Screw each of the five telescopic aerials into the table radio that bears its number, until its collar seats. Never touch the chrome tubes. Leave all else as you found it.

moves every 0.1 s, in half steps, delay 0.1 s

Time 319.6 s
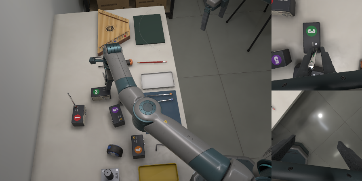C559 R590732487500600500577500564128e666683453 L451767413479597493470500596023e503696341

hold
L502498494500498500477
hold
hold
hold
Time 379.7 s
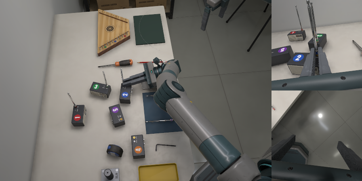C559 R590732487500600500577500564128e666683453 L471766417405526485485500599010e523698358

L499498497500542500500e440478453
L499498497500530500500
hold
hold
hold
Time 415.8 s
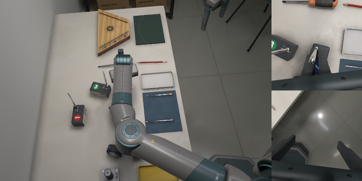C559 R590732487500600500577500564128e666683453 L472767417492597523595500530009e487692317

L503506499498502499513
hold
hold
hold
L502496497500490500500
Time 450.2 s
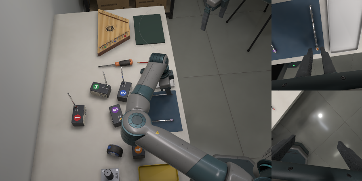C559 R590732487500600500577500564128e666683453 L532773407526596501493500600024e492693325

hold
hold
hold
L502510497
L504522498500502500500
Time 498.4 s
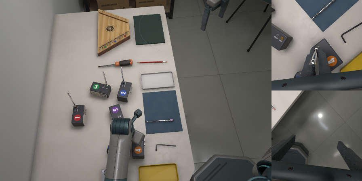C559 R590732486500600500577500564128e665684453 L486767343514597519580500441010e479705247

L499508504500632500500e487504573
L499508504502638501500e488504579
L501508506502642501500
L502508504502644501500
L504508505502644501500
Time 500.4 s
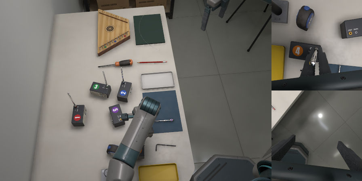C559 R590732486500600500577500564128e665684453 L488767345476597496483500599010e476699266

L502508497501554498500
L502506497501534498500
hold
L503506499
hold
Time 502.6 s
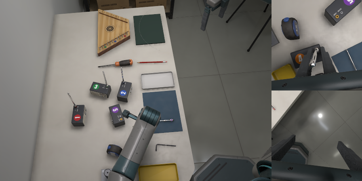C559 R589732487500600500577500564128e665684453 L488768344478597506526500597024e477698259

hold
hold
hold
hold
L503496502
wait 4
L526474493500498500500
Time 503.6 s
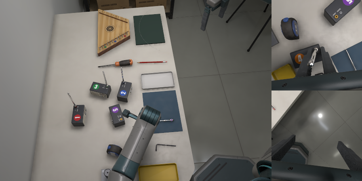C559 R590732487500600500577500564128e665684453 L488767344478597506526500597024e477698259

L555452489499496497500
L599444489498490489500
L629456495494484479500
L643476516494476469500
L644496541493472464500
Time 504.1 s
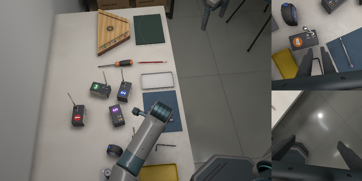C559 R590732486500600500577500564128e665684453 L507759344486599503518499598024e476695266

L624512578495470461500e504516613
L598524609495472461500e508522621
L573534621498474463500
L558544615500478464500
L545558583502484465500
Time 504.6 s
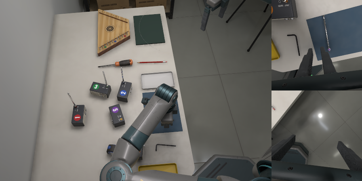C559 R590732487500600500577500564128e665684453 L525763361510600500500500600024e477697285

L534564549503492466500
L522552522504496476500
hold
hold
L503502499501500498500
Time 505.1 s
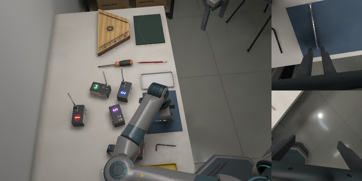C559 R590732486500600500577500564128e666684453 L530773370527596501495500600024e479708291

hold
hold
L501510498
L503522499
L506532499
L507534500
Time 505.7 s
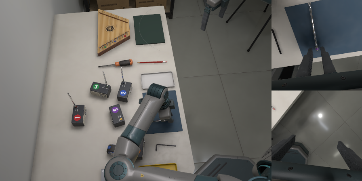C559 R590732487500600500577500564128e665684453 L531775370528596501495500600024e479709291

L504528501
L504520501
L503510499
hold
hold
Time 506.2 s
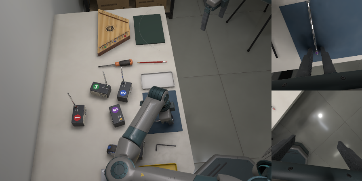C559 R590732487500600500577500564128e665684453 L532781370528596501495500600024e479712291

L501500498500500500476
hold
hold
hold
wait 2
L498462499500500507500
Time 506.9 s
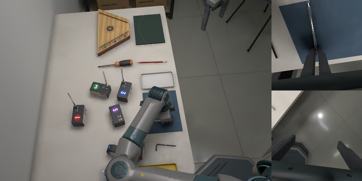C559 R590732487500600500577500564128e665684453 L532781370528596501495500600010e480712291

L496426499499498516500e498444521
L482396502498492532500
L464396503494482549500
L446420505492474562500
L431448507488470569500
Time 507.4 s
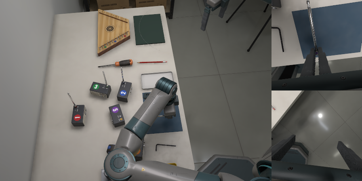C559 R590732486500600500577500564128e665684453 L527764371504600500487500599010e480698298

L425470508486466572500e533438594
L422480508483466573500e545420605
L422482508478464572500e560400615
L421482507477464571500e581386627
L418482508472464570500e597396632
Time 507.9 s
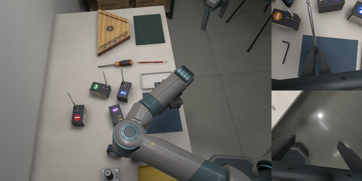C559 R590732487500600500577500564128e665684453 L513761373462592485466501594010e486685313

L418480508469466568500e598436628
L418482508466466566500e604472629
L419484506462466564500e603504624
L418494496462470561500e589534608
L422506484462476557500
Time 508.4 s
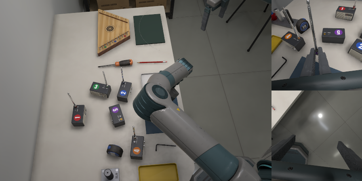C559 R590732487500600500577500564128e665684453 L494757374433555450441501581010e509673343

L428522471466486547500
L436532462470494538500
L457528467481498526500
hold
hold
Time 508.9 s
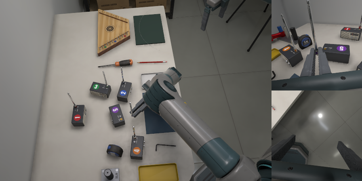C559 R590732487500600500577500564128e666684453 L483762369426527438436500577010e514685351

hold
hold
hold
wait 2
L497500493
hold
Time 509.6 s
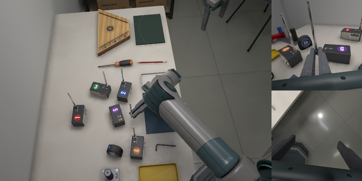C559 R590732487500600500577500564128e666684453 L483762369426526438436500577010e514686351

hold
L499500497
L499500497
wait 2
L482500498
L463500497
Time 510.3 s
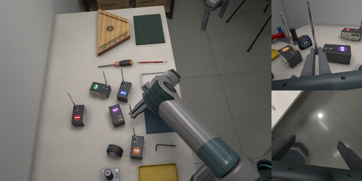C559 R590732487500600500577500564128e666684453 L482763368426526438436500577010e514686351

L449502497
L447502496
L453500498
L463500497
L474502495
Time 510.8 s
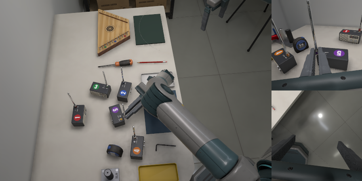C559 R590732487500600500577500564128e666684453 L473763368426526438435500576010e511687348

L484506492
L491508492
L493508493
L494506494
L496506495
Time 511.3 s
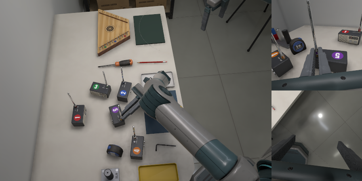C559 R590732487500600500577500564128e666684453 L470765368426526438436500577010e510688348

L498506496
L498504496500502500500e506506506
L499502497500514500500e503490502
L499500497500530500500
L499500497500540500500
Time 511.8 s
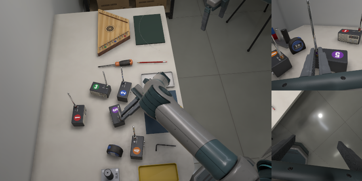C559 R590732487500600500577500564128e666684453 L469766367425526439437500578010e510688348

L499500497498542499500
L499500497498528499500
hold
L501500496500504500500
hold
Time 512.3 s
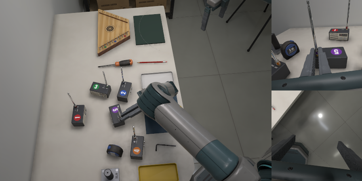C559 R590732487500600500577500564128e666683453 L469766368413526459457500590010e509682345

hold
hold
L499498497
L499494497
hold
L499492497
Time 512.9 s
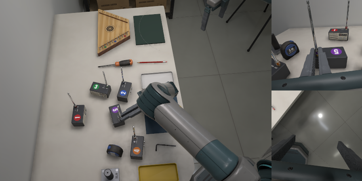C559 R590732487500600500577500564128e666683453 L469766368412526459458500591010e508682345

L501492498500500500500
hold
hold
hold
L499500497
L499504497
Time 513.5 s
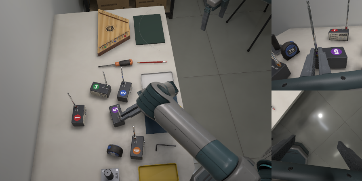C559 R590732487500600500577500564128e666683453 L469765368412526459458500591010e508681345

hold
L502500497501500498514
L504498498507498486500
L505496496516494469500
L505494496524484456500
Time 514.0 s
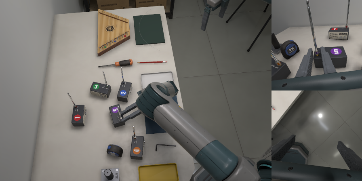C559 R590732487500600500577500564128e666683453 L470766368414530459458500591024e508681344

L504494498530472448500
L504496501534460446500e453474433
L503498502537450448500
L503500502540438455500
L503502502541426460500
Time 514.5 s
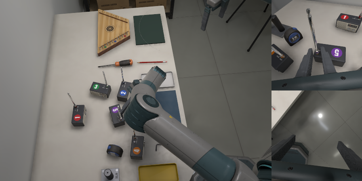C559 R590732487500600500577500564128e666684453 L470765368446569452433499574024e497674328

L502504501544414467500
L500502500545402475500e467530456
L498502499547388483500
L497502501547376491500e465520441
L496502499543368497500
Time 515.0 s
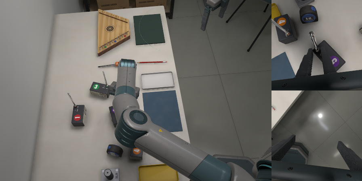C559 R590732487500600500577500564128e666684453 L471766368489589455402499521024e490678319

L496500499538366504500
L497500498529382507500e470504430
L497498498519406508500
L498498499511442505500
L501498498505470503476
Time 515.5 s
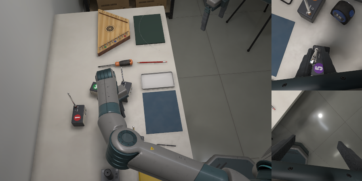C559 R590732486500600500577500564128e666684453 L469766368514597480420500440024e483678302

hold
hold
hold
L503500499501508498500
L504504498501550498500
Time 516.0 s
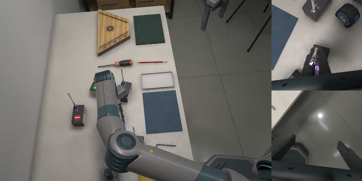C559 R589732487500600500577500564128e665684453 L469766368515597482423499436010e483678301

L506508499500596500500e508502524
L507508500500634500500e507500522
L508508498500650500500e504492508
L508508498501656498500e498494492
L509508497501656498500e494494477
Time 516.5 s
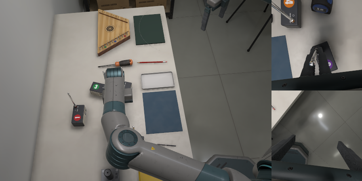C559 R590732487500600500577500564128e665684453 L470766369495597477401499515010e484676303

L508508496499656497500e489498462
L507508493499656497500e486500450
L507508493499658497500e483502438
L506508492499656497500e483506428
L506508492498654499500e483510421
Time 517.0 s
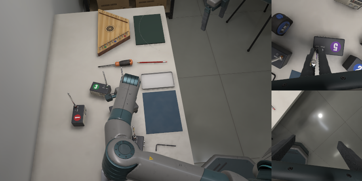C559 R590732487500600500577500564128e665684453 L471766368478597491458499591010e482675295

L504508491498648499500e484516420
L503508492498642499500e486520423
L501508491498634499500e489522430
L501508491498628499500e491526438
L500508493498624499500e492528447
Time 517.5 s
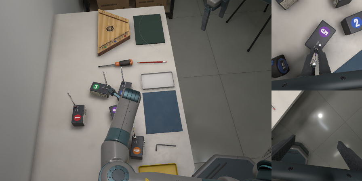C559 R590732486500600500577500564128e665684453 L471766367480597513555500584010e479676278

L500508493498620499500e494526458
L500508493498596499500
L502508494498560499500
hold
hold
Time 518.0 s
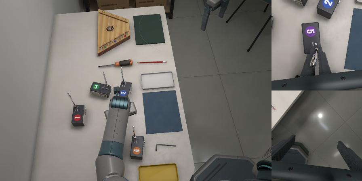C559 R590732486500600500577500564128e665684453 L470766367493597523595500531010e478680268

hold
hold
L503508495498500499513
hold
hold
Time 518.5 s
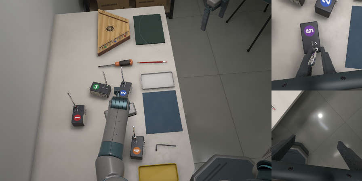C559 R589732486500600500577500564128e665684453 L471768366493597522595500530023e478681268

hold
L503496499500492500500
L503494499500460500500
L504492501500426500500
L503490502499398502500e504476544
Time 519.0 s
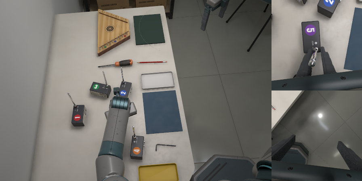C559 R589732486500600500577500564128e665684453 L471767366490597520588499547023e478680270

L505492503499384502500e506474559
L505494503499378502500e508476570
L505496503500370500500
L502498504499364502500e513486585
L502498504499356502500
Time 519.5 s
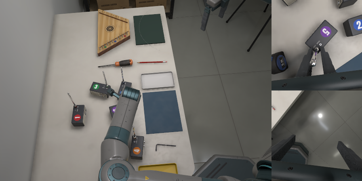C559 R590732487500600500577500564128e665684453 L471767367478597505522500598023e479676282

L501498506499350502500e518492592
L499498504501346503500
L499498504501344503500
L498498503499342502500e517512569
L497496501500342500500
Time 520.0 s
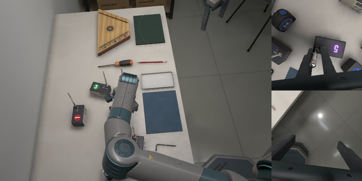C559 R590732487500600500577500564128e665684453 L471767368483597484432500573023e482675296

L496498499500342500500e511514545
L496498499500342500500
L496498499499344502500e503516514
L495498497499344502500
L496498495500344500500e492510480
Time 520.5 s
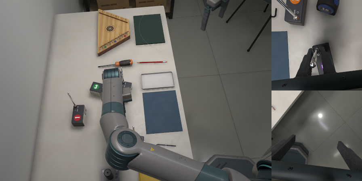C559 R590732487500600500577500564128e666684453 L470767369509597479408500460023e483678302

L496498492500342500500
L498498492500342500500e486496452
L498498492500342500500
L500496493500346500500e488484432
L500496493501350498500
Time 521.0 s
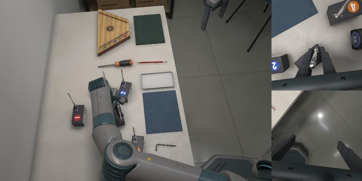C559 R590732487500600500577500564128e666684453 L469767368522597496485499401023e481677294

L503496492501356498500e495472432
L504498493501364498500e499468440
L506498494501370498500e503464452
L508498496501376498500e507460464
L507496497500380500500e512452479
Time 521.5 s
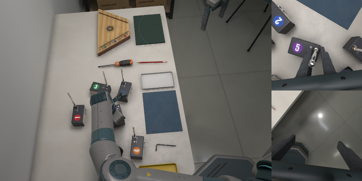C559 R590732486500600500577500564128e666684453 L469767367515597517574500433023e480671279

L507496497500396500500
L507496497500430500500
L504498498
hold
L501498498500496500477
